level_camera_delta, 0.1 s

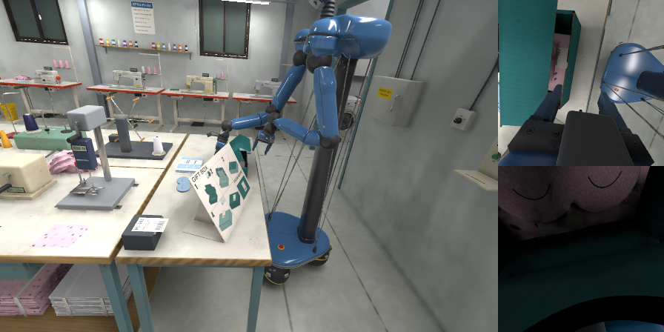R -173 619 1339, -30 94 -15, 9 -13 -99, 94. L 104 524 1299, -27 94 22, 96 27 4, 70. Base. Camera 1487, 3 44 90, 100 -7 0

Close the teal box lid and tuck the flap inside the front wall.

R500501500500500500500 L487454500496499497500 B500500500
